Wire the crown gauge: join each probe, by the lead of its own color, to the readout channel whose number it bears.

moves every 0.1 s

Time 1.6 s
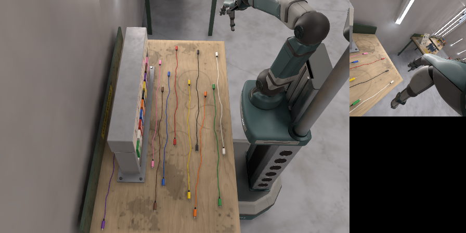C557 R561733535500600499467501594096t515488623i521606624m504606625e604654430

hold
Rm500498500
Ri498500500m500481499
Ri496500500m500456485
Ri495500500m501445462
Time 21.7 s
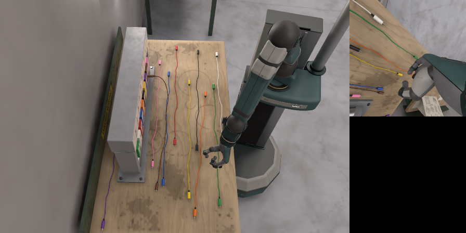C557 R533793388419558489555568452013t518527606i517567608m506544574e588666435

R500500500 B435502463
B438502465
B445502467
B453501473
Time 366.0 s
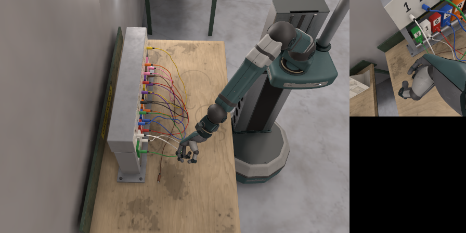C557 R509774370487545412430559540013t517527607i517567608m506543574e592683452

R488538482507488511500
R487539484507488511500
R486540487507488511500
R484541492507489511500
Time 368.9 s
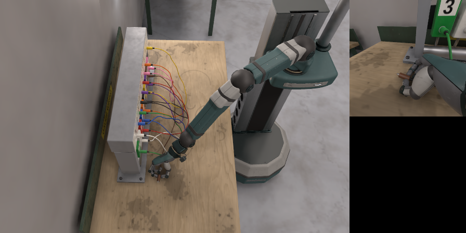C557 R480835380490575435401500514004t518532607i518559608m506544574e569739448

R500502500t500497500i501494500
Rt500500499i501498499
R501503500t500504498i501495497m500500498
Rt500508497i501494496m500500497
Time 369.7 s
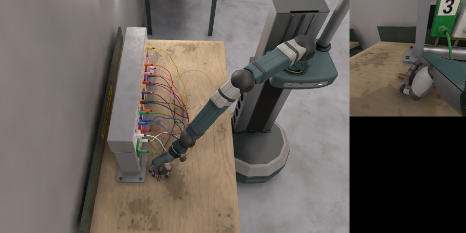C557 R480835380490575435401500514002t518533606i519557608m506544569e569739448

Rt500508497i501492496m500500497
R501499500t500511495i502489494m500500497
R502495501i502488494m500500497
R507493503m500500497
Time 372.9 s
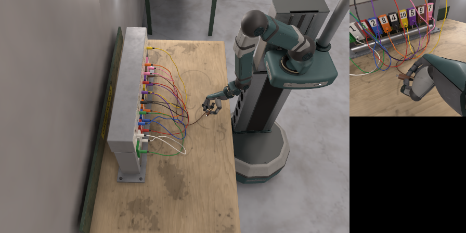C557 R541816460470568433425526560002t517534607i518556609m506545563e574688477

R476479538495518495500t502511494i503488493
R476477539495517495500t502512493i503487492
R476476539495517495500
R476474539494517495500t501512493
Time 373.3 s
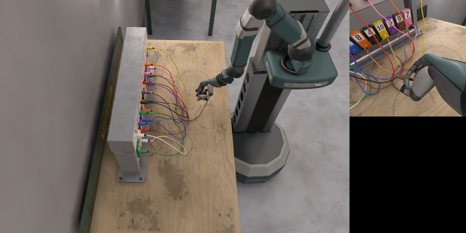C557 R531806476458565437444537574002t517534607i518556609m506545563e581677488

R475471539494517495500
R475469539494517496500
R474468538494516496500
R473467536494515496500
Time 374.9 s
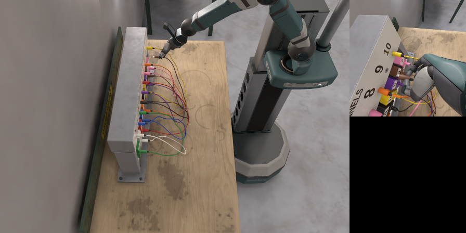C557 R479770510435559451500564577002t515534607i518556609m506545563e588672502

Rt501506497i502491495
Rt501505497i502493496
R499500500
R495500500
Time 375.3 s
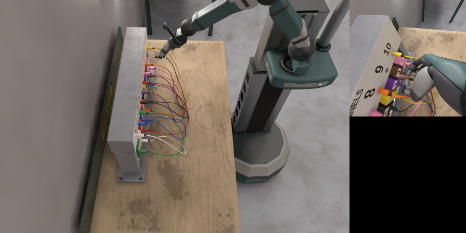C557 R479770510436559451501564577002t515533607i519556609m506545563e587672502

R491500500
R492500500
hold
hold
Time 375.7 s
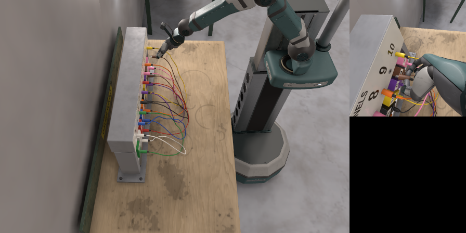C557 R476770510436559451500564577002t515533607i520556609m506545563e586674502

hold
R498500501498503496500
R497500502496506492500
R496499502495507491500
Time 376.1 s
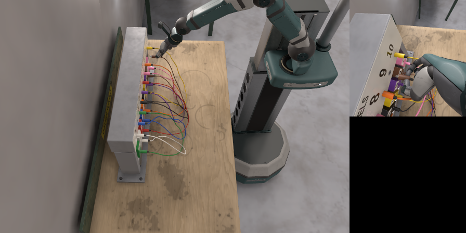C557 R476770511437561452507566574002t515533607i520556609m506545563e584675502

R495499501495507491500
R494499501497504494500
R492500501
R492500501
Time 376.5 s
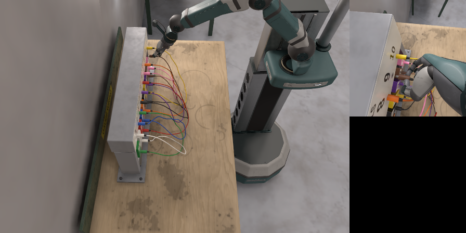C557 R473770511439564453518568571002t515533607i520556609m506545563e581678503

R495500500t503506497i500493496
hold
hold
R500500500
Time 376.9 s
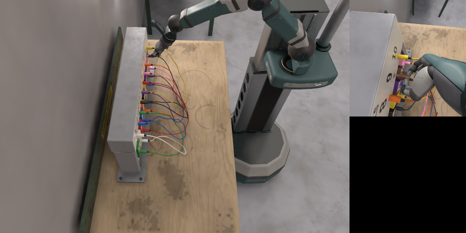C557 R472770511439564453518568571003t517533607i518556609m506545563e580679503

hold
hold
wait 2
R500500500502496504500
R500500500505492506500
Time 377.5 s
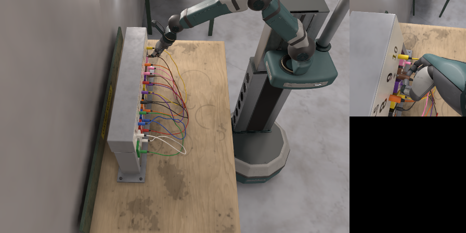C557 R471770511439563453515568572003t517533607i518556609m506545563e580679503

R500499501504493505500
R498500501
R497500500
R496500500t501507496
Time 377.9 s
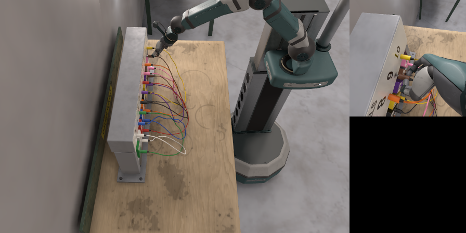C557 R471770511439562451507566575003t517533607i518556609m506545563e581678503

R496500500t501508496i502491495
R497500500t501510495i502490494
Ri502489494
Rt502512494i503488493
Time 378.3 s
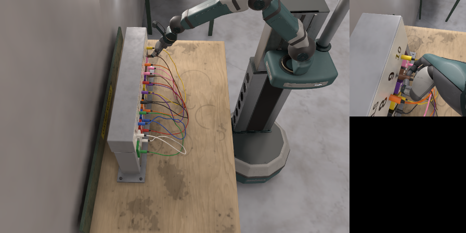C557 R470770511439562451508566575002t517534607i518556609m506545563e580679503

Rt502513493i503487492
hold
R497500499500500501500t502515492i503485491
R497500499498504505500t504522486i505479485
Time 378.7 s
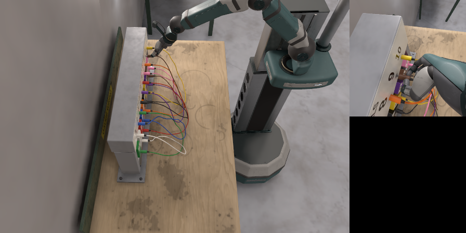C557 R470770511439562451508566575002t516534607i518556609m506545563e580679503

R496500499496508508500t504524484i505477482
R495499499497506506500
R493498499t505524484
R491497499i505476482
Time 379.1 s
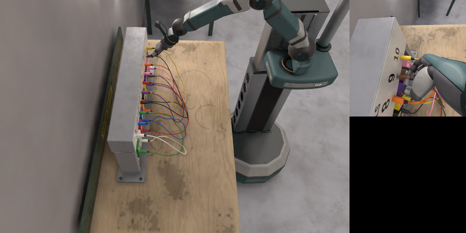C557 R469770511431556454508569572002t516534606i519557609m506545563e581678503

R490497499500500501500
R490496499
R489496498
R490498498
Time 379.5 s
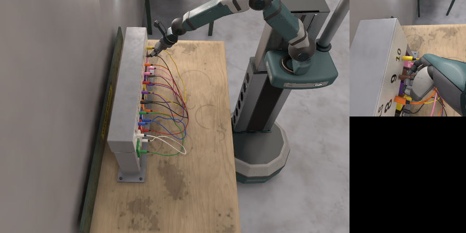C557 R468769512430556454509569572001t515535606i518557609m506545563e580678503

R490499498
R491499499
R492498500
hold
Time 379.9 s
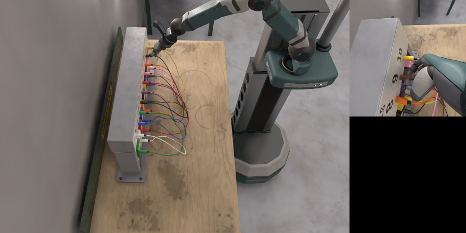C557 R467770512430555455509569571001t515535606i518557610m506545563e580679503

R491497499
hold
hold
R497498499
R502499499500500500500
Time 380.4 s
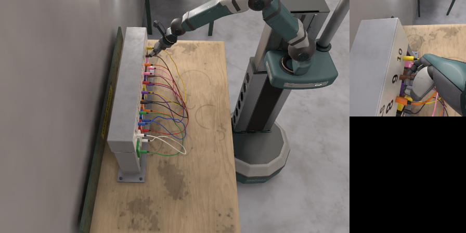C557 R467770512430555455508569571001t515535606i518557610m506545563e580679503

R503499499t506524484i506475480
hold
R502499500
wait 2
R501499500t504518489i504482486m500499502
R500499500t502505496i501497494m500500506
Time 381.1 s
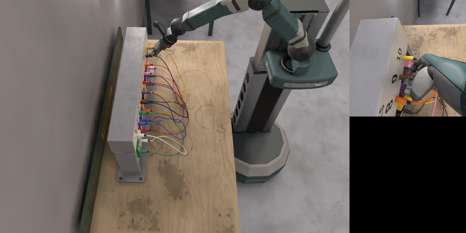C557 R468770512430556455509569571001t516535607i518557610m506545563e581678503

Rt502494500i499508498m500499510
Rt502492501i499510498
R502499501t502491502i499510500m500500506
R503499502t500496500i499508500
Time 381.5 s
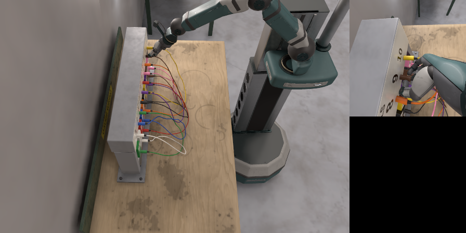C557 R467769511430556454509569571012t518528607i518565607m506544573e581678503

R505497503
R509495506500501500500
R515490509
R521485511501501501500t500501500
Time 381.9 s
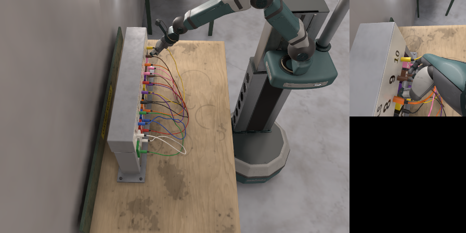C557 R470768512430556455509569572015t517527606i517569607m506544574e583676503

R532479507503498503500i499500500
R541475501505495504500i500499500
R547475494506492504500i500498500
R547478489507491504500i500497500
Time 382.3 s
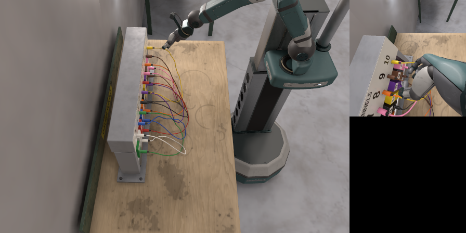C557 R487758514430554454501565576014t518527606i517569607m506544574e599664502

R547481487507491504500
R548482487507491504500
R549482488507492505500
R548483490507493504500
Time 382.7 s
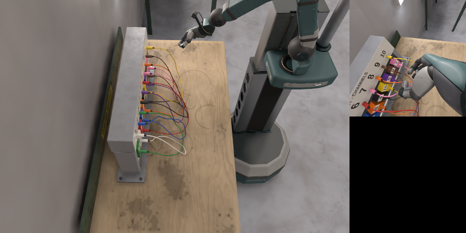C557 R507750509431554451487556582013t518528606i517567607m506544574e620655498

R542486492506494503500
R532489494505495503500
R518494496
hold
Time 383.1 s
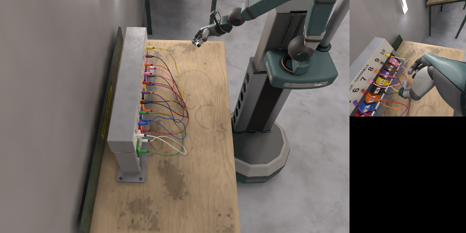C557 R521745507432554451478549584013t518528606i517567607m506544574e636653495

hold
hold
hold
hold
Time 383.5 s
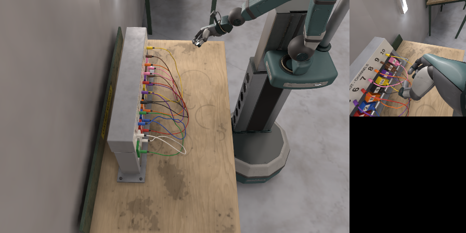C557 R521745506432555451479550584013t518528606i517567607m506544574e636653495

hold
hold
hold
hold
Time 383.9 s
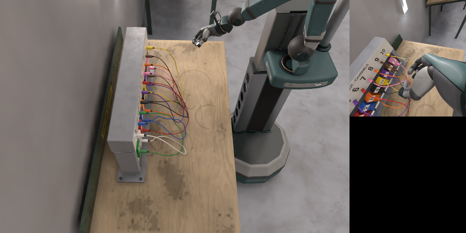C557 R521745506433555450479550584013t518528606i517567607m506544574e636653495

hold
hold
hold
hold
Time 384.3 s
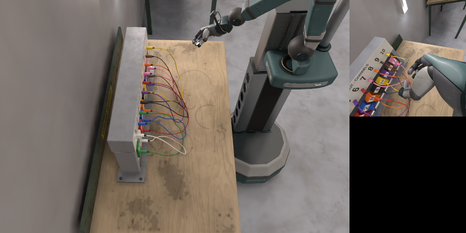C557 R521745506433555450479550584013t518528606i517567607m506544574e636653495

done
